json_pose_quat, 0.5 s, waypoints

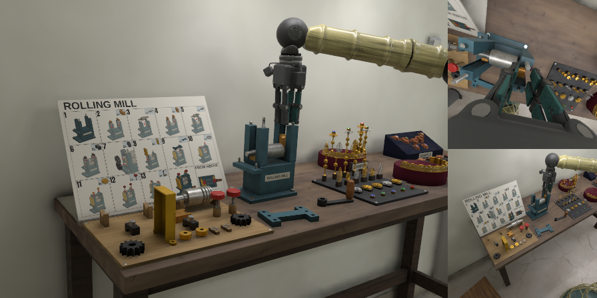R 706 -527 212, 0 0 -100, -55 -83 0, 25. Base. Camera 369 740 400, 37 -90 -22, -92 -39 4
{"arm": {"position": [0.706, -0.527, 0.212], "rotation": [0.001, -0.958, 0.288, 0.002], "gripper": 0.025}, "base": [0.000, 0.000, 0.000]}

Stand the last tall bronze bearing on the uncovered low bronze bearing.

{"arm": {"position": [0.708, -0.520, 0.281], "rotation": [0.000, -0.957, 0.290, 0.003], "gripper": 0.040}, "base": [0.000, 0.000, 0.001]}
